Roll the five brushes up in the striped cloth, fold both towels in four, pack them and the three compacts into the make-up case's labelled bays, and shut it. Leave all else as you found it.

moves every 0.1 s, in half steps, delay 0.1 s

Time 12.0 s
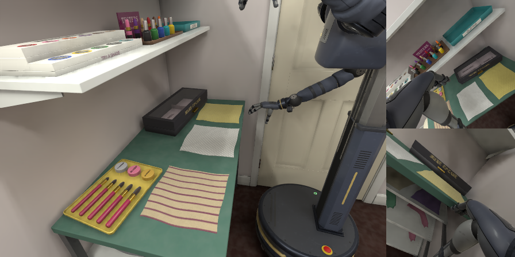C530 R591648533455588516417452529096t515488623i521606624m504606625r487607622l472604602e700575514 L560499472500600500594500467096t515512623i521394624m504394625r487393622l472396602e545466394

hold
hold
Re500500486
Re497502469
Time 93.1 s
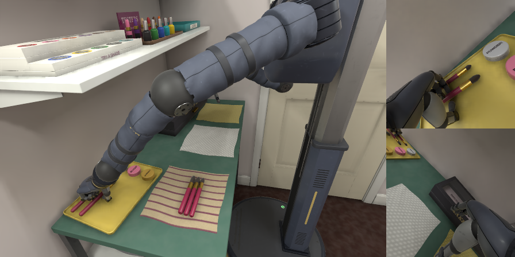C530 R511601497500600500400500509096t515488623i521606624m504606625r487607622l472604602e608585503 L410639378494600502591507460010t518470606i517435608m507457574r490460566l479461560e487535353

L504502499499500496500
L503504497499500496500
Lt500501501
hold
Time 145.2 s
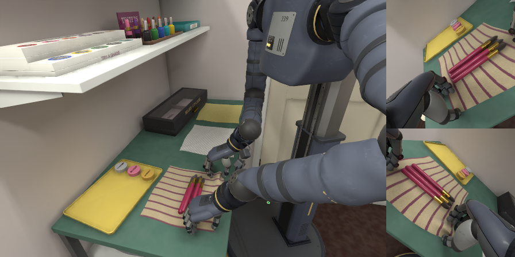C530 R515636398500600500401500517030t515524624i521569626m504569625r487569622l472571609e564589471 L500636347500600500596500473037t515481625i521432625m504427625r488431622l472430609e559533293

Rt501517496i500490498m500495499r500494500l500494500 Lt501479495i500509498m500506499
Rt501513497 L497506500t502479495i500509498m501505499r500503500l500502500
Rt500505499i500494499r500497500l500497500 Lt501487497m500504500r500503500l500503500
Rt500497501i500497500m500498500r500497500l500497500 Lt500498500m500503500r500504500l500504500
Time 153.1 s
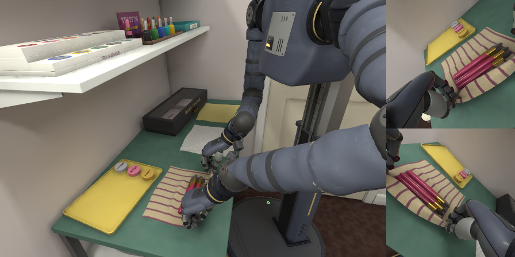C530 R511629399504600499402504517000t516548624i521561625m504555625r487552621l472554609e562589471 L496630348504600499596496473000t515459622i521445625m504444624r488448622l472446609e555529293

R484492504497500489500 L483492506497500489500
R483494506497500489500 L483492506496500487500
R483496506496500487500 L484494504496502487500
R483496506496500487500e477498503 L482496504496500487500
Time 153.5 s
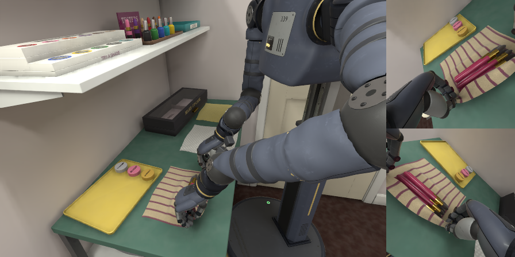C530 R508628400512599497402513517000t516548624i521561625m504555625r487552621l472554609e560589471 L493628349513599496595487473000t515459622i521445625m504444624r488448622l472446609e548526295

R483496506497500489500e469498506 L483496506496500487500
R482498507497500489500e469496506 L483498506496500487500
R482500507496500487500e472496506 L482498504497500489500e472494517
R483500506496500487500e476496502 L482500504497500489500e476500516
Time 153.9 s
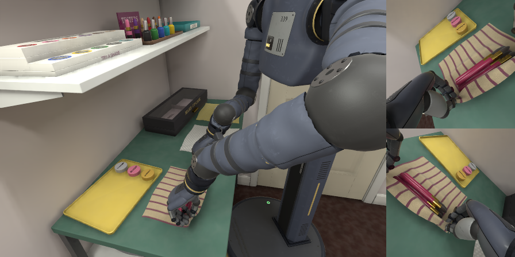C530 R504627401521598494404522516000t516548624i521561625m504555625r487552621l472554609e554588472 L489628350522597494594477473000t516458622i521445625m504444624r488448622l472446609e540522299

R484500504496500487500 L486500506496500487500e475500517
R484500504497500489500 L484500504497500489500e479502516
R486500503499500490500 L484500504497500492500e485504513
R490500501499500493500 L490500504499500493500e486502511
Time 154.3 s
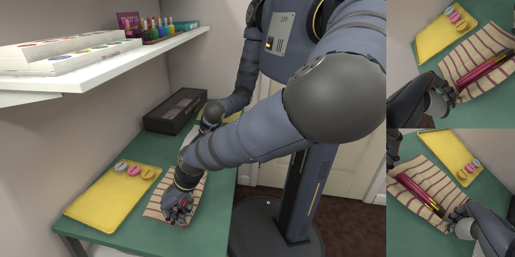C530 R501628402531595491406532516000t516548624i521561625m504555625r487552621l472554609e550587472 L486628351531595491591468474000t516458622i521445625m504444624r488448622l472446609e534522303

R493500501499500496500 L494502503497500494500e487500510
L496500501e492498506
R499500501
hold
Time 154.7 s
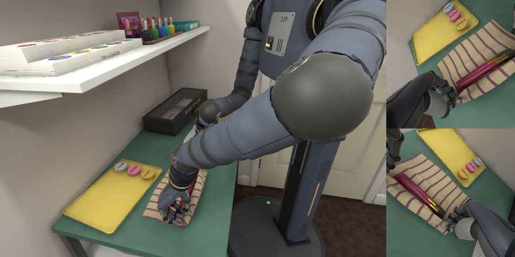C530 R500628402533594491407534515000t516548624i521561625m504555625r487552621l472554609e549587471 L485628352533594490590465474000t515458622i521445625m504444624r488448622l472446609e532522305

hold
R496500501499500499500 L497500500500500497500
R494500503499500496500 L494500503
R490502504499500493500 L490500504497500494500
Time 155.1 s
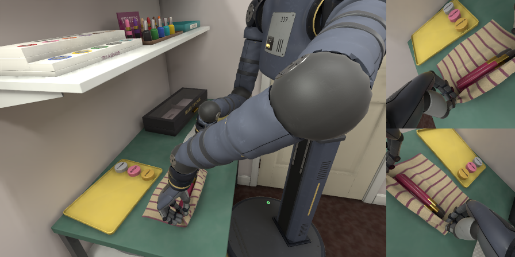C530 R500628402533594490407534515000t516548624i521561625m504555625r487552621l472554609e549588472 L485628351534594490590465475000t516458622i521445625m504444624r488448622l472446609e532522305

R487502504497500492500 L487502504497500492500
R484502504497500492500 L486502503499500493500
R486502503499500493500 L486502506499500493500
R487500504497500494500 L487502504499500493500
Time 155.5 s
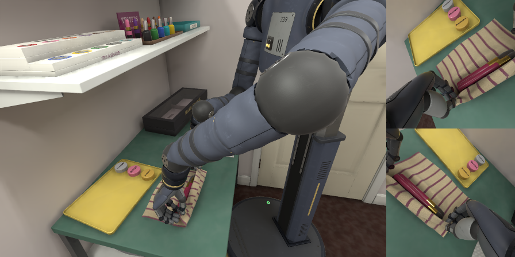C530 R497628403539591489410540514000t516548624i521561625m504555625r487552621l472554609e547587471 L482628352539592489588460475000t516458622i521445625m504444624r488448622l472446609e529522308

R487502504497502494500 L487502504497500494500
R489504506499500496500e484494504 L489502503499500496500
R492502503499500496500e479494507 L490502504499500496500
R492502503e479494510 L492502503
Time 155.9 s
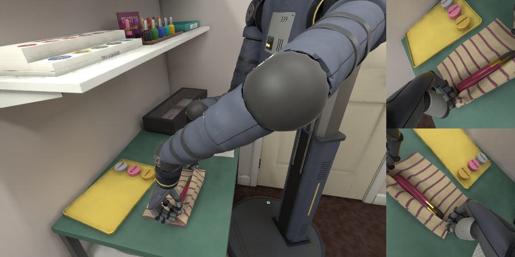C530 R495628404543590487411544514000t516548624i521561625m504555625r487552621l472554609e543586472 L479629353543589488586455476000t516458622i521445625m504444624r488448622l472446609e525523312

R493502501500500497500e482496507 L494502503
Re490496504
L500500500
hold
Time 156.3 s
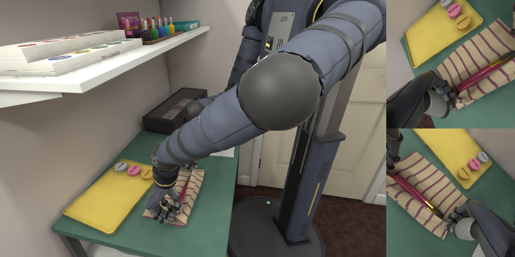C530 R494629404544589487412545514000t516548624i521561625m504555625r487552621l472554609e541585473 L479629354543589487586455476000t515458622i521445625m504444624r488448622l472446609e524523312

hold
hold
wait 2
R506498500500500503500 L504498499501500501500
R511496497501500507500 L510498496501500504500
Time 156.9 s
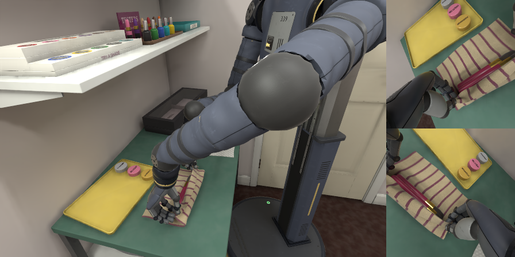C530 R494629404543589487412545514000t516548624i521561625m504555625r487552621l472554609e541585473 L479629353543589487586455476000t516458622i521445625m504444624r488448622l472446609e524523312

R517496494504500510500 L517496494503500508500
R520496494504500513500 L520496494503500511500
R523498494504500513500 L523496494504500513500e537508469
R523498494504500513500 L523498494504500513500e541512467
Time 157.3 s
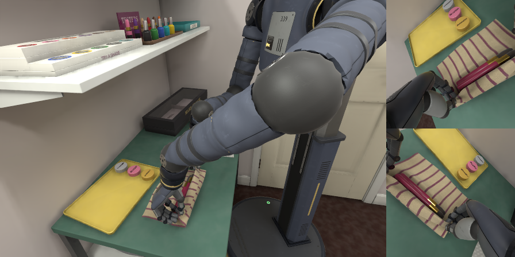C530 R498628403535593490408536515000t516548624i521561625m504555625r487552621l472554609e544586473 L482628352536593490589463475000t516458622i521445625m504444624r488448622l472446609e530523307

R521498493503500514500 L521500493504500516500
R521500493503500514500 L520500494504500516500
R521502496504500516500 L523500494504500516500
R523502494504500516500 L523502494504500516500
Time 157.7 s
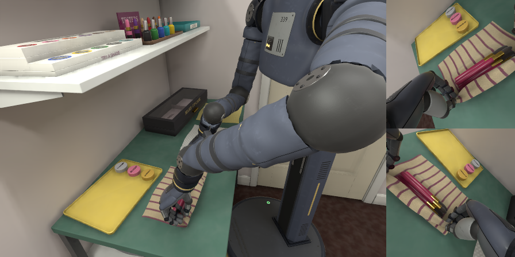C530 R501628402526596492405527516000t516548624i521561625m504555625r487552621l472554609e547587474 L486628351527596492592472474000t516458622i521445625m504444624r488448622l472446609e536524302

R523502494504500516500 L523504494504500516500
R521502493504500516500 L523504494506500514500
R521504493506500514500 L523504494506500514500
R523506494504500513500 L521504493504500513500
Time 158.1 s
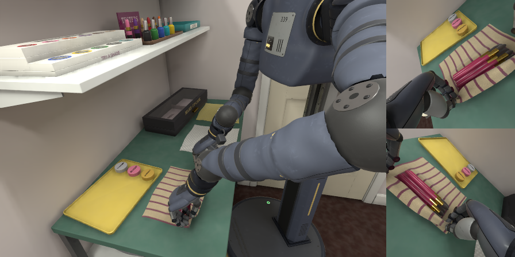C530 R505629401515599495403516517000t516548624i521561625m504555625r487552621l472554609e551588474 L490629350516599496595484473000t516458622i521445625m504444624r488448622l472446609e545527297

R521506496503500511500 L520506494504500513500
R518508496503500511500 L520508494504500513500
R520508494503500511500 L521508496503500511500
R520510494503500511500 L520508494503500511500
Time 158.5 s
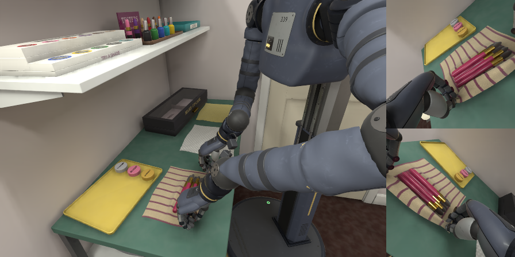C530 R510630399505600498402505517000t516548624i521561625m504555625r487552621l472554609e554589474 L495631349506600499596494473000t516458622i521445625m504444624r488448622l472446609e556532294

R518508496503500508500 L518508496501500510500
R518508496503500506500 L520508494501500507500
R518508496501500504500e504498499 L518508496
R520508494 L517508494
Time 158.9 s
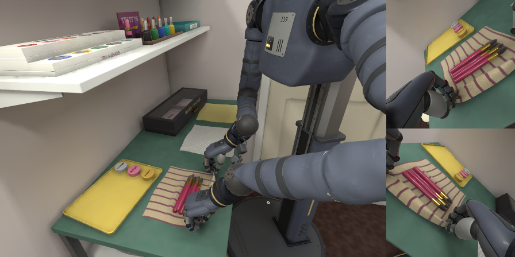C530 R513632398501600500401500517000t516548624i521561625m504555625r487552621l472554609e556589473 L498632348500600500596500473000t516458621i521445625m504444624r488448622l472446609e561533293

R517506494 L517508494
R520506494 L518506493
R520504494 L520504494
R520504494 L520504494
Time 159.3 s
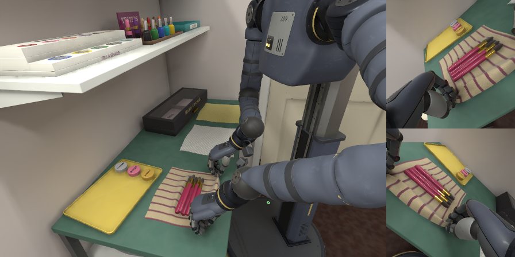C530 R517633397500600500401500517000t516548624i521561625m504555625r487552621l472554609e558589473 L502634346500600500596500473000t516458621i521445625m504444624r488448622l472446609e564534292

R518504496 L520504494
R518502496 L520502494
R518502496 L518502496
R516502496 L514500497
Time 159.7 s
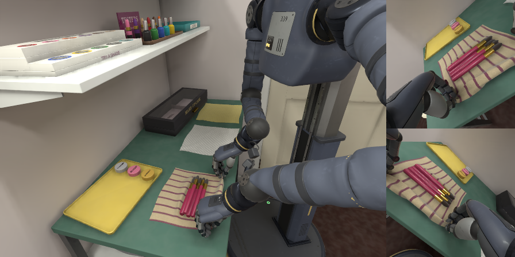C530 R521634396500600500401500517000t516548624i521561625m504555625r487552621l472554609e560589472 L506634345500600500596500472000t516458621i521445625m504444624r488448622l472446609e567534291

R511500497 L511500497
R507500499 L508500497
R504500499
hold
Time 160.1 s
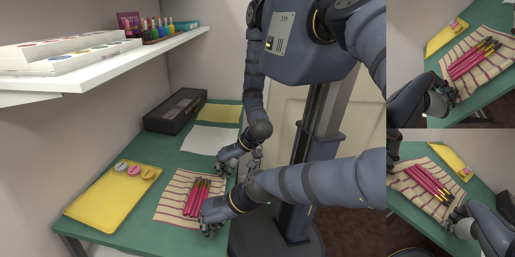C530 R523634395500600500401500517000t516548624i521561625m504555625r487552621l472554609e562589471 L508634345500600500596500472000t516458621i521445625m504444624r488448622l472446609e570533291

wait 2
R503498500 L503498500
R507496499 L507496499
R510492499 L510494496
R511492497 L511492497
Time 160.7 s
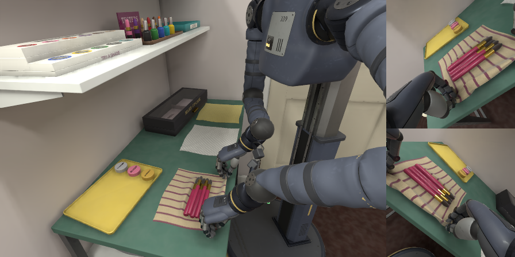C530 R524634395500600500401500517000t516548624i521561625m504555625r487552621l472554609e562589471 L509634344500600500596500472000t516458621i521445625m504444624r488448622l472446609e570533290

R513494496e494500497 L513494496
R514496497e487500499 L513496496
R511498497e486500500 L514498497
R513498496e489500497 L514498497
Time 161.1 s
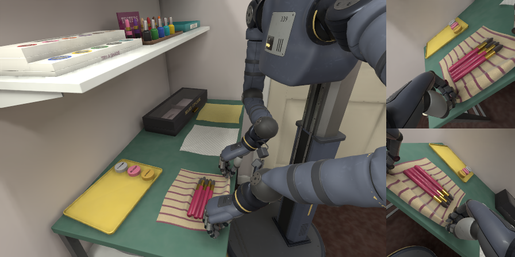C530 R527632394500600500401500517000t516548624i521561625m504555625r487552621l472554609e561589471 L511633344500600500596500473000t516458621i521445625m504444624r488448622l472446609e572532290

R514498497e489498497 L513498496
R516498496e489498497 L513498496
R514500497e489498497 L514500497
R513500496e490500496 L514500497
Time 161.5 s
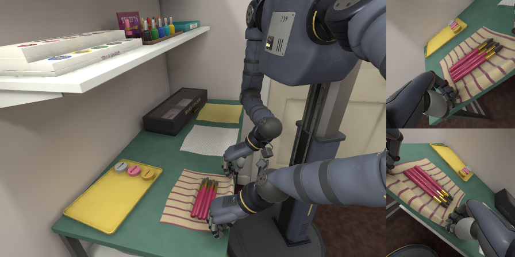C530 R530632393500600500401500517000t516548624i521561625m504555625r487552621l472554609e559589470 L514633343500600500596500472000t516458621i521445625m504444624r488448622l472446609e574531289

R513500496e490498496 L513500496
R511500497e489498497 L511498497
R507498499e486498497 L508498497
R506500500e486498497 L507500499
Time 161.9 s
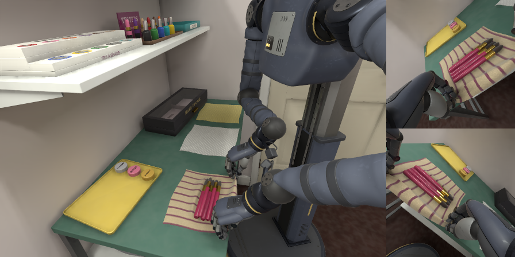C530 R532632393500600500401500517000t516548624i521561625m504555625r487552621l472554609e557588469 L517632342500600500596500472000t516458621i521445625m504444624r488448622l472446609e576530289

R503500500
hold
hold
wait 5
L501500499t501489496
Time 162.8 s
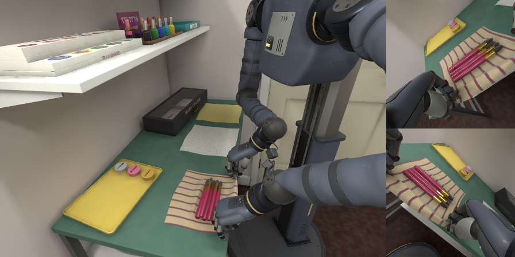C530 R533632393500600500401500517000t516548624i521561625m504555625r487552621l472554609e555588469 L518633342500600500596500472000t516458621i521445625m504444624r488448622l472446609e577530288

L503500497t501497499i499502498m500497500r500494500l500495501
L503498494t500511502i500491500m500490501r500489500l499489501
Lt500518503i500486501m500487502r500484500l500485500
L503498497t499519503i500486501m500489502r500490500l500490500
L503500497t499511502m500494501r500492500l501492499
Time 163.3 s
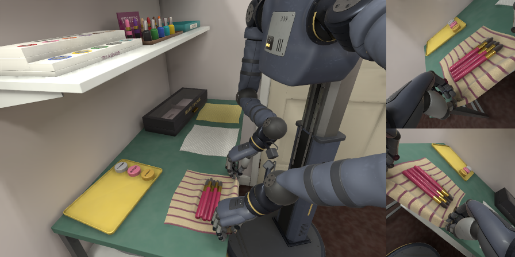C530 R533632393500600500401500517000t516548624i521561625m504555625r487552621l472554609e555588469 L518632341500600500596500472020t516469624i521435625m504434625r488435622l472434610e578529288

L503500497t500504500r500496500l501495500
L501500496
hold
hold
